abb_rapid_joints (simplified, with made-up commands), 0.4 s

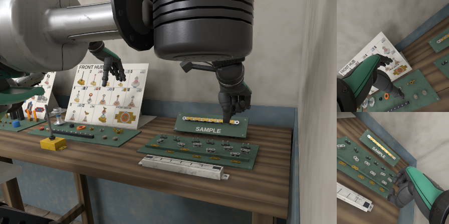R joints 60 95 -66 108 78 -42 17, 468 -445 136, 1 0 -100, 100 5 1, 6, tips 17 32 106, 18 62 108, 6 44 74, -10 40 66, -21 39 60. L joints 58 3 -34 88 12 -100 34, 589 24 223, 0 0 -100, -100 0 0, 96, tips 15 12 123, 21 -106 124, 4 -106 125, -13 -107 122, -28 -104 102. Torso joints 285. Base. Camera -210 -598 370, 86 43 -28, 43 -90 -6
T_ROB_R: MoveAbsJ [60.1,94.7,-66.2,108.3,78.4,-42.5,17.0], v10, fine, tool0;
T_ROB_R: g_MoveTo 6.4;
T_ROB_R: Set_thumb [17.3,31.6,106.3];
T_ROB_R: Set_index [17.8,62.5,108.0];
T_ROB_R: Set_middle [6.3,43.6,74.3];
T_ROB_R: Set_ring [-9.8,40.2,66.2];
T_ROB_R: Set_little [-21.4,39.4,59.6];
T_ROB_L: MoveAbsJ [58.1,3.0,-34.1,88.2,11.7,-100.0,34.5], v10, fine, tool0;
T_ROB_L: g_MoveTo 96.0;
T_ROB_L: Set_thumb [15.0,12.0,123.1];
T_ROB_L: Set_index [21.1,-105.7,124.2];
T_ROB_L: Set_middle [3.9,-106.2,125.3];
T_ROB_L: Set_ring [-12.6,-106.9,121.5];
T_ROB_L: Set_little [-28.1,-104.4,102.2];
Set_torso [285.1];
Set_base [0.0,0.0,0.0];

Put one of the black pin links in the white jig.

T_ROB_R: MoveAbsJ [59.3,82.0,-65.7,100.9,69.2,-45.4,23.8], v200, fine, tool0;
T_ROB_R: g_MoveTo 6.6;
T_ROB_R: Set_index [17.5,62.6,108.0];
T_ROB_R: Set_middle [6.0,43.7,75.0];
T_ROB_R: Set_ring [-10.1,40.3,66.7];
T_ROB_R: Set_little [-21.0,39.4,59.0];
T_ROB_L: MoveAbsJ [58.1,3.0,-34.1,88.1,11.7,-100.0,34.5], v10, fine, tool0;
Set_base [-0.1,0.1,0.0];
